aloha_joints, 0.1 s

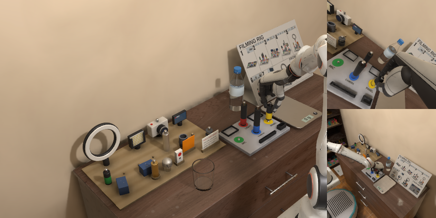R joints 46 20 104 33 45 -89, 554 -354 900, 0 0 -100, 100 1 0, 8, tips 22 45 176, 22 86 178, 10 64 89, -14 60 79, -31 60 72. Torso joints 442. Base. Camera -320 829 1862, 67 -49 -55, -62 -78 -7
[0.807, 0.341, 1.808, 0.578, 0.780, -1.562, 0.06, 0.022, 0.045, 0.176, 0.022, 0.086, 0.178, 0.010, 0.064, 0.089, -0.014, 0.060, 0.079, -0.031, 0.060, 0.072, 0.442, 0.000, 0.000, 0.000]

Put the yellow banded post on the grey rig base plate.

[0.800, 0.357, 1.789, 0.548, 0.785, -1.533, 0.00, 0.024, 0.066, 0.170, 0.025, 0.066, 0.172, 0.010, 0.064, 0.089, -0.014, 0.061, 0.079, -0.031, 0.060, 0.072, 0.442, 0.000, 0.000, 0.000]
